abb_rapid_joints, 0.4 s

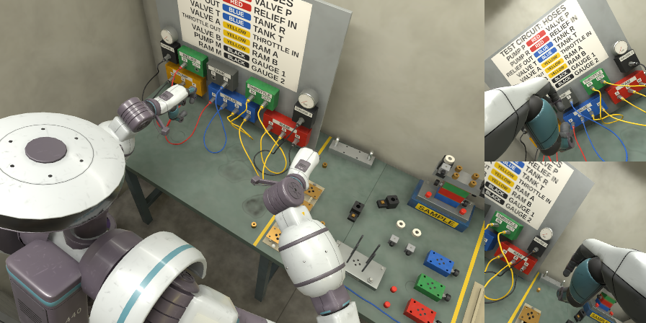R joints 47 58 -32 136 12 -71 59, 658 -244 1078, 51 0 -86, 86 0 51, 15, tips 21 33 153, 23 83 155, 8 54 93. L joints 33 29 -7 137 10 -78 26, 654 236 1074, 50 -1 -86, -86 0 -50, 15, tips 24 -33 133, 25 -84 135, 8 -54 93. Torso joints 499. Base. Camera -53 -453 2067, 50 32 -80, 56 -83 2
T_ROB_R: MoveAbsJ [46.7,58.3,-32.0,136.4,12.0,-70.6,59.2], vmax, fine, tool0;
T_ROB_R: g_MoveTo 15.2;
T_ROB_R: Set_thumb [21.3,32.9,153.2];
T_ROB_R: Set_index [23.1,82.7,154.8];
T_ROB_R: Set_middle [8.3,54.2,93.0];
T_ROB_L: MoveAbsJ [32.8,29.1,-7.5,136.8,10.4,-77.7,26.4], vmax, fine, tool0;
T_ROB_L: g_MoveTo 15.3;
T_ROB_L: Set_thumb [24.1,-33.3,132.9];
T_ROB_L: Set_index [25.5,-83.5,135.4];
T_ROB_L: Set_middle [8.4,-54.3,92.6];
Set_torso [499.2];
Set_base [0.0,0.0,0.0];

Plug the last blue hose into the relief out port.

T_ROB_R: g_MoveTo 15.1;
T_ROB_R: Set_thumb [21.5,33.4,152.9];
T_ROB_R: Set_index [22.7,82.7,154.4];
T_ROB_R: Set_middle [8.3,54.1,93.0];
T_ROB_L: MoveAbsJ [32.8,29.0,-7.5,136.8,10.4,-77.8,26.4], vmax, fine, tool0;
T_ROB_L: g_MoveTo 15.1;
T_ROB_L: Set_thumb [24.0,-33.2,132.9];
T_ROB_L: Set_index [25.7,-82.8,135.3];
T_ROB_L: Set_middle [8.3,-54.3,92.5];
Set_base [-5.2,-66.9,0.0];
